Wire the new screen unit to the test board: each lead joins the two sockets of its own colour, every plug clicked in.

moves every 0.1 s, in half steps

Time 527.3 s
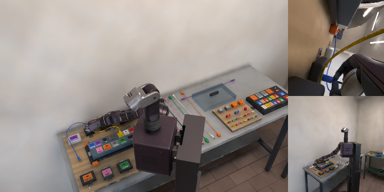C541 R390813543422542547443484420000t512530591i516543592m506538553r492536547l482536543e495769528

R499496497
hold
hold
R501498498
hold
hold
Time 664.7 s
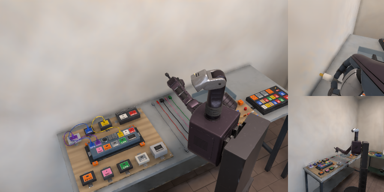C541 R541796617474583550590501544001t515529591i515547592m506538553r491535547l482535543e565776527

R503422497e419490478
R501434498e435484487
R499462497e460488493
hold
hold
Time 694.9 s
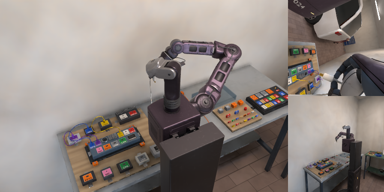C541 R497707525458587527436493424001t514529591i515547592m506538553r491536547l482535542e594681527

R475536486
R496536480
R510536482
R514536490
R511536497
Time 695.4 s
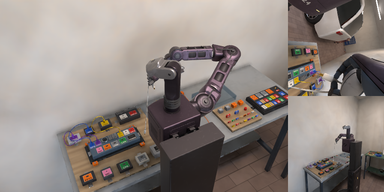C541 R497716522458586528436493424001t514529591i515547592m506538553r491536547l482535542e594684528

R506536506
R503534511e506510500
R503532528
R506532546
R510532560502500501500
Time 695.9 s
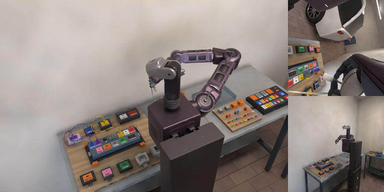C541 R499724529458586527436493424001t514529591i515547592m506538553r491536547l482535542e596688529

R510532566506502502500
R511538569509502505500
R511542569512504508500
R513544571514504509500
R514542574516504509500
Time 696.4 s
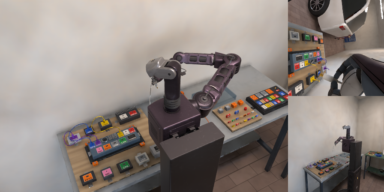C541 R502733547454581535434495425001t514529591i515547592m506538553r491536547l482535542e598696529

R514540580516504509500e502520501
R514538587514504509500
R515538591514504509500
R515542589514504509500
R515554583514504509500
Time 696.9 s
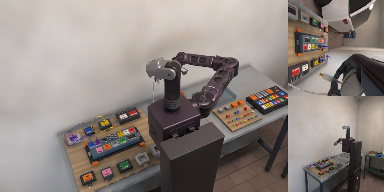C541 R506743568448573545433498426001t514529591i515547592m506538553r491536547l482535542e597702530

R512568573514504509500
R506586561514504509500
R492594544514502509500e474548515
R463592524513502506500e465554516
R432580503511502506500
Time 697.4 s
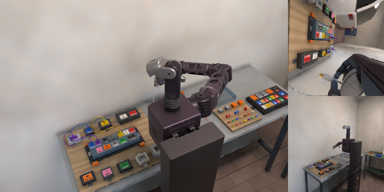C541 R503763580445564553431501427001t514529591i515547592m506538553r491536547l482535542e591714534

R404562486509502505500
R390546477507502504500
R385538471507502504500e424522528
R386538470507502504500e418518526
R386538470507502504500
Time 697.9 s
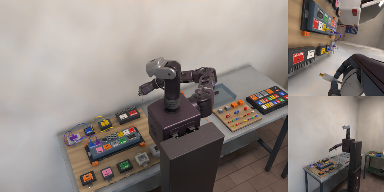C541 R477775575443559558430503429001t514529591i515547592m506538553r491536547l482535542e574723540

R386538470505502504500
R386536470505502504500
R388540470505502504500
R397550473505500504500
R411562476503500503500
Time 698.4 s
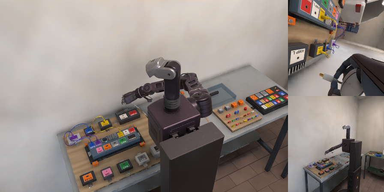C541 R450786569442555561429503429001t514529591i515547592m506538553r491536547l482535542e550731541

R444570484e438566470
R477568493502502501500
R498548499
hold
hold
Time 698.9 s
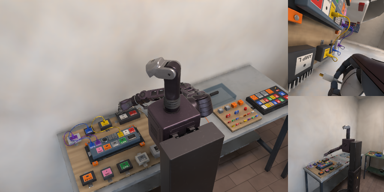C541 R445797568442554561429503430001t514529591i515547592m506538553r491536547l482535542e542743535

hold
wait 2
R501500498
R501498498
hold
hold
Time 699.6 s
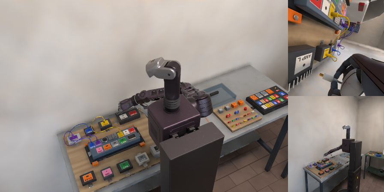C541 R446796568442554562429504430001t514529591i515547592m506538553r491536547l482535542e542743536

hold
R501472498
R501440496
R514412494497498497500
R531406489493496496500
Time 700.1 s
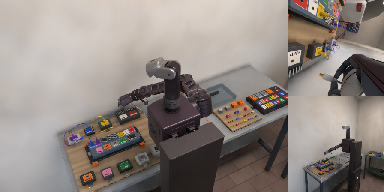C541 R447784567442555561429503429001t514529591i515547592m506538553r491536547l482535542e544732541

R556410482488496492500
R573420475483496488500
R583426472482496486500
R583428470482496486500
R583430470482496486500
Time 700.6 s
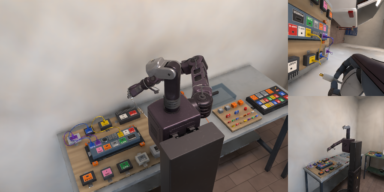C541 R466765561447568551431501427001t514529591i515547592m506538553r491536547l482535542e560706545

R583430470481496488500
R583428472479494487500
R584428473480494485500t503513493
R583428472482494486500
R581426471482496486500
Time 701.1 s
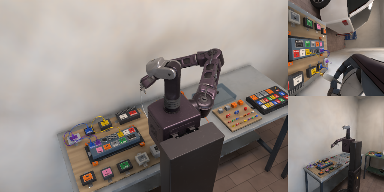C541 R486748554453580537434496425001t515529591i515547592m506538553r491536547l482535542e579694539

R574418473483496488500
R564412478485496489500
R545400485488496492500
R525392489
R508386494497498497500
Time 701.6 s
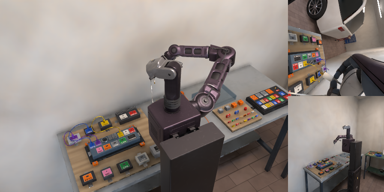C541 R498724550457586528435493424000t516530591i515546592m506538553r491536547l482535542e590687532

R501386498e494454487
R498386499e489454490
R498390499e487454489
R499406497e486462491
R497426497e485468493
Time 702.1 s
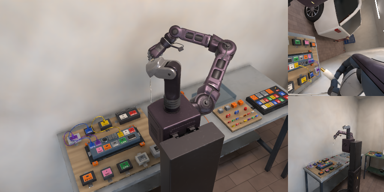C541 R499699550458586528436493424000t516531590i516545591m506538553r491536547l482535542e588676529

R496458499
R498484499
hold
hold
hold
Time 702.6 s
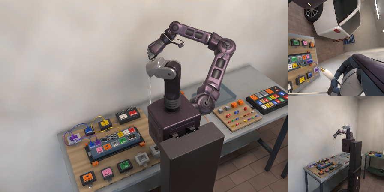C541 R499695550458586528436493424000t516531590i516545591m506538553r491536547l482535542e587674529

hold
R496502499
hold
hold
hold
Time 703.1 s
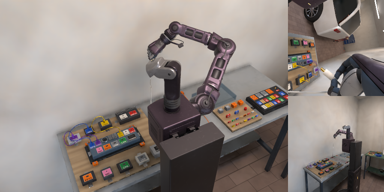C541 R499695550458586528436493424000t516531590i516545591m506538553r491536547l482535542e587674529

hold
hold
R493494475
R491486451
R485478428
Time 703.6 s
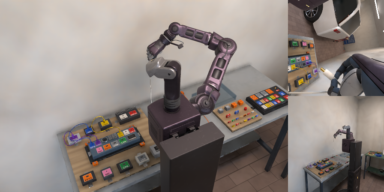C541 R498693544458586528436493424000t516531590i516545591m506538553r491536547l482535542e587673528

R485474415t500509495i502491495e509474480
R483472410t499505497i501494497e505468477
R484472413t499504498i501495498e502474482
R486476426e498488493
R489482444t500506498
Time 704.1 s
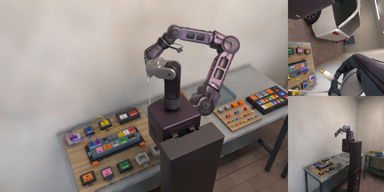C541 R494687526458586528435494424000t515531590i516545592m506538553r491536547l482535542e588667524

R491492468t500505498
R494498486
hold
hold
hold
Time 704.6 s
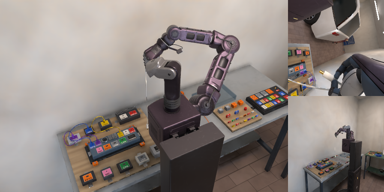C541 R494686522458586528436493424000t515531590i516545592m506538553r491536547l482535542e588667523

hold
hold
hold
hold
hold
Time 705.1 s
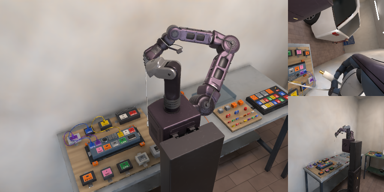C541 R494686522458586528436493424000t515531590i516545592m506538553r491536547l482535542e588667523

hold
hold
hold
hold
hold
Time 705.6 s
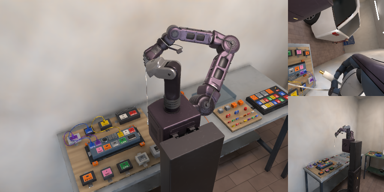C541 R494686522458586528436493424000t515531590i516545592m506538553r491536547l482535542e588667523

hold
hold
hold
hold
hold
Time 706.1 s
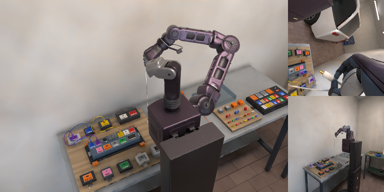C541 R494686522458586528436493424000t515531590i516545592m506538553r491536547l482535542e588667523

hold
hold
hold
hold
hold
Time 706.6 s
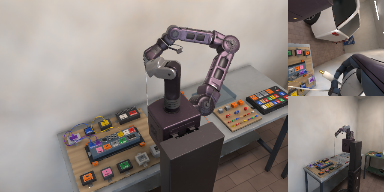C541 R494686522458586528436493424000t515531590i516545592m506538553r491536547l482535542e588667523

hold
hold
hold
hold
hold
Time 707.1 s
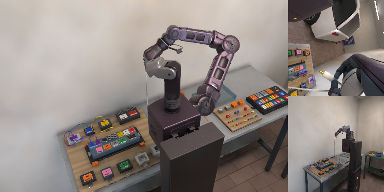C541 R494686522458586528436493424000t515531590i516545592m506538553r491536547l482535542e588667523

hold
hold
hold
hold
R507520498
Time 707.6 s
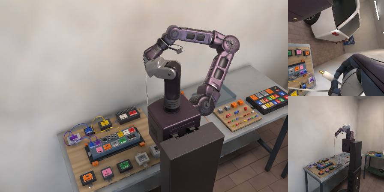C541 R494686522458586528436493424000t515531590i516545592m506538553r491536547l482535542e588667523

R511544497
R508574502
R496590505e511530512
R496600501e511530510
R502600494t501506497i501494497e515530507
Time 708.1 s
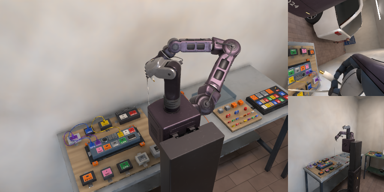C541 R495706522458586528436493424000t515531590i516545592m506538553r491536547l482535542e591673525

R508596496t501507497i501493496
R509590505t501508496i502492495
R508572526i502493496
R510552547t501506497i500494497
R511536563504500501500t501507497
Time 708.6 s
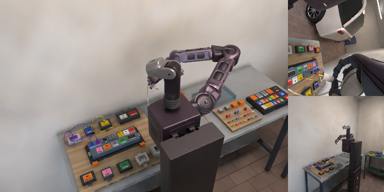C541 R497723527458586528436493424000t514531590i519545592m506538553r491536547l482535542e594683528

R512532567507502504500e510528503
R511538569512502508500i500494496e510528501
R511544569516502509500
R513546571520502511500
R514542574520504511500
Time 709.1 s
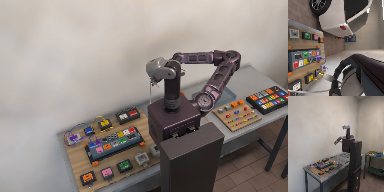C541 R501733546452579538435497424000t514531590i517545592m506538553r491536547l482535542e597691528

R515538578519504512500i500493496
R515536585519504512500t502507496
R515538589518504510500
R515542589518502510500e496528507
R513554582518502510500t501508496
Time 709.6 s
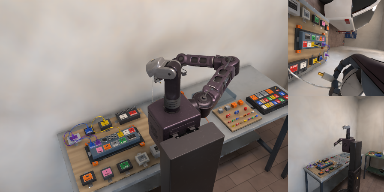C541 R505742568446568550433502425000t514531590i518545592m506538553r491536547l482535542e597700530

R511568571520502511500t502509495i500492495
R504584558520504511500t502510494i500491494
R494592544518504510500t502511494i501490494
R465592524516502509500t502512494i502489494e474578510
R433582506514502509500e457582516
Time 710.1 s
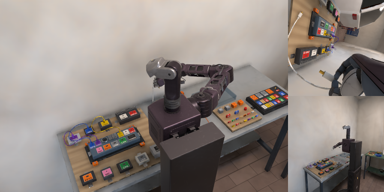C541 R502763579442555560432506427000t514531590i516544591m506538553r491536547l482535542e593714533

R407564489512502508500i502489493
R392548478510502507500
R387538472509502505500
R386536470507500504500
R385536471507500504500
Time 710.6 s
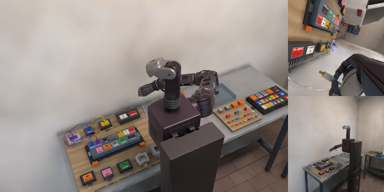C541 R476774575440548564431508428000t514531590i516544592m506538553r491536547l482535542e576726538

R389538473507502504500
R387538472509502505500
R389540473509500505500
R397550473507500504500
R412562478505502504500
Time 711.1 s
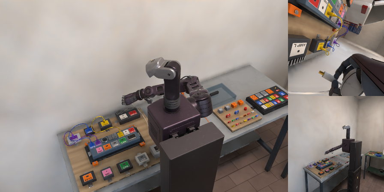C541 R450785569439541567430510430000t514531590i516544592m506538553r491536547l482535542e553735540

R446570485e441572462
R479570493502500501500e467570460
R499546497e488548471
R503522499
hold
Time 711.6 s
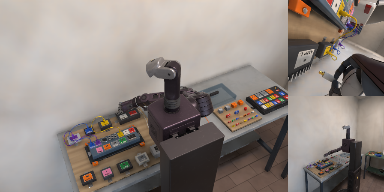C541 R445796568438540568429510430000t514531590i516544592m506538553r491536547l482535542e544749532

hold
hold
hold
hold
R500498500
hold
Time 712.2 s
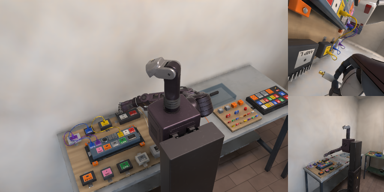C541 R445796568438540568429510430000t514531590i516544592m506538553r491536547l482535542e544749532

hold
hold
R497512501494500504500
R494524504488500511500
R494540506482500517500
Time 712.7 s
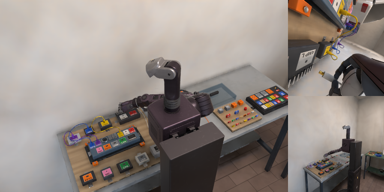C541 R445798569436541566429503429000t514531590i516544592m506538553r491536547l482535542e543753529

R495542509479500520500
R495540509481500521500e442542446
R494532504484502518500e443526456
R497524497e462514473
Re485504489
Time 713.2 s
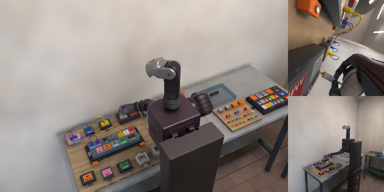C541 R443806570431540561430485431000t514531590i516544592m506538553r491536547l482535542e531762518

R500502500500500500500
R500500500
hold
hold
hold
R498502499
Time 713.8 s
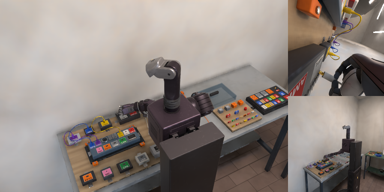C541 R444806570431540561430484431000t514531590i516544592m506538553r491536547l482535542e531762518

hold
hold
hold
R499502502
R500508500
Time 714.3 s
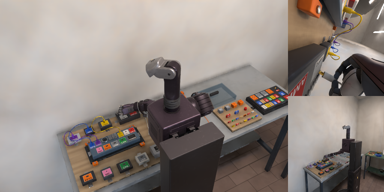C541 R443806570431540561430485431000t514531590i516544592m506538553r491536547l482535542e530762518

R501512496e485512482
R504510493e497514484
R509504492
R511502491
R511504491
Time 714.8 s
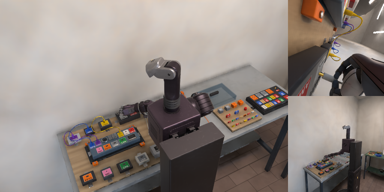C541 R444807569431540561430484431000t513531590i516544592m506538553r491536547l482535542e530764515

R509506492
R504506495
hold
hold
R503494499
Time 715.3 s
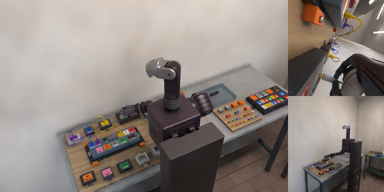C541 R445807568431540561430484431000t512531590i516544591m506538553r491536547l482535542e532765514

R501486498
R498484499
hold
hold
hold
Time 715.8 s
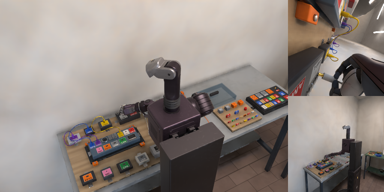C541 R445805568431540561430485431000t513531591i516544591m506538553r491536547l482535542e534766514

hold
R492502504
R486504506
R486504504
hold
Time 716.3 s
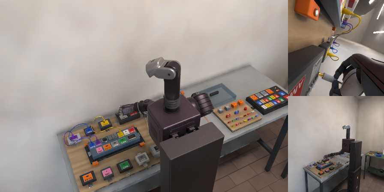C541 R443806569431540561430485430000t513531591i516544591m506538553r491536547l482535542e530764515

hold
hold
R498504499
R498508499
R500510500
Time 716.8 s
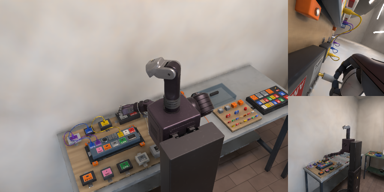C541 R443806569431540561430484431000t513531591i516544591m506538553r491536547l482535542e529764515

R503512499
R506508496
R508504494
R513506494
R513508494
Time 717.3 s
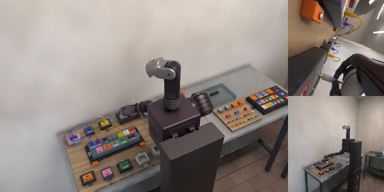C541 R444807568431540561430484431000t512531591i516544591m506538553r491536547l482535542e530765514

R510508495
hold
hold
hold
hold
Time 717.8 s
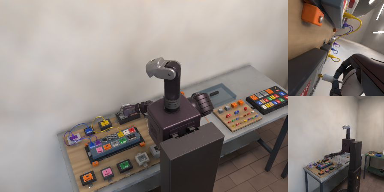C541 R445807568431540561430484431000t512531591i516545592m506538553r491536547l482535542e532766514

R504510499497500503500
R506512500494500506500
Re483500493
R503514499
hold
